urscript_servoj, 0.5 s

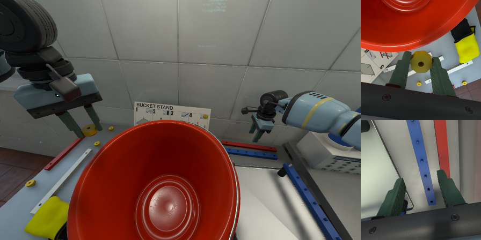R joints 110 45 -97 67 -88 82 -58, 599 -374 161, -1 0 -100, 99 -15 -1, 50. L joints 137 52 -86 116 115 -104 105, 394 229 406, 0 0 -100, -60 80 0, 31. Torso joints 444. Base. Head 0 40. Camera 177 0 616, 77 0 -64, 0 -100 0
servoj([1.9132, 0.7772, -1.6879, 1.1770, -1.5408, 1.4290, -1.0163]) # right
rq_move(139) # right
servoj([2.3951, 0.8994, -1.4974, 2.0302, 2.0046, -1.8102, 1.8344]) # left
rq_move(184) # left
set_torso([0.444])
set_base([0.000, 0.000, 0.0000])
set_head([0.0014, 0.6967])

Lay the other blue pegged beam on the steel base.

servoj([1.7318, 0.6959, -1.7006, 1.0535, -1.5876, 1.2481, -1.0438]) # right
rq_move(206) # left
set_base([0.000, 0.000, 0.0001])
